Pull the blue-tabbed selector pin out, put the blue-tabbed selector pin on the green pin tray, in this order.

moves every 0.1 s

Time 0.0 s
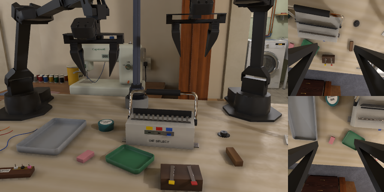C518 R469536404498600501600502498066 L533524411502600501600498497066

R500490500498500498500 L500493500499500502464
L498495497499501502500
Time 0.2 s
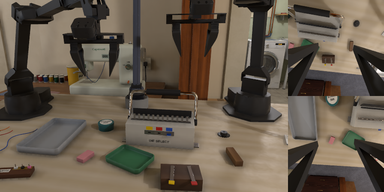C518 R468536404498600501600502498066 L533524411502600501600498497059

L495499492500502502500
L490507484502503502500
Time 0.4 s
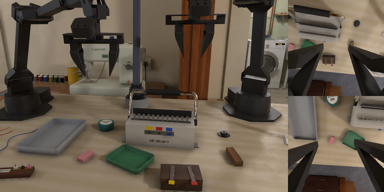C518 R468536404498600501600502498066 L532525410502600502600498495041

L485516476504503502500
L481526470507503502500
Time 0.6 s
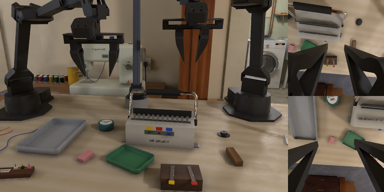C518 R468536404498600501600502498066 L530529407502600505600498493030

L478534466509504502500
L476539463510505502500
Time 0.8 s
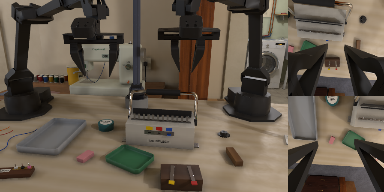C518 R468536404498600501600502498066 L526535402502599511600499491030

L475540462510505501500
L476541464509505501500
